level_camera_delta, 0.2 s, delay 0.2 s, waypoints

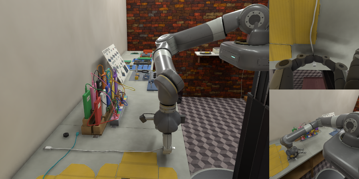R 116 508 703, 1 100 7, 8 -7 99, 0, tips 0 -12 158, 30 126 155, 0 8 161, -30 126 155. Base. Camera 1338, 0 34 94, 100 1 0

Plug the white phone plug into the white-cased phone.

R501492500501500500500t500506497i500499500m500490494r500500501 B500500501
